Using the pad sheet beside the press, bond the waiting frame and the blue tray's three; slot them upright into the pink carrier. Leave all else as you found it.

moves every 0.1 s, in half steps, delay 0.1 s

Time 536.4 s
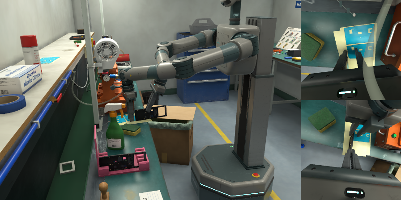C519 R487643610460591503477487597005e517570693 L463656609504600496469505595033e534573573

R497494508506500500500
R496490506
R494488504506502502500
R492488507506502502500
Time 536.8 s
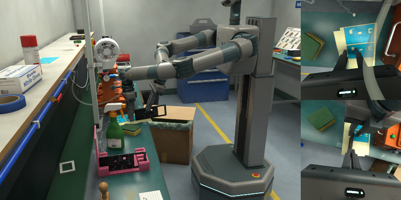C519 R487642611460592504477486596005e517570693 L463656609504600496469505595033e534573573

R492488507 L502522506494500496497
R494490504504500502500 L503522508
R494488504 L502522506494500496497
R496490504500500500500 L501522508
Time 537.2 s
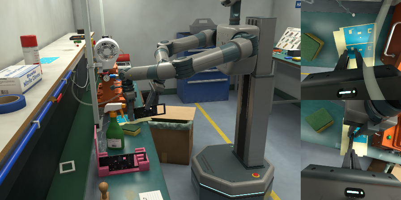C519 R485640612460591507478483596005e518568692 L462656609504600497469504595026e534573573

R496490506 L503522508494500496496
R496492506 L501522510
R496494506498500500500
hold
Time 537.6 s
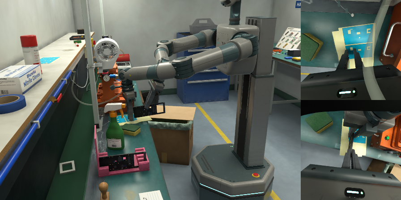C519 R485639612460591507478483596005e517567692 L462656610504600497469504595021e533573574

R498498504
hold
hold
hold
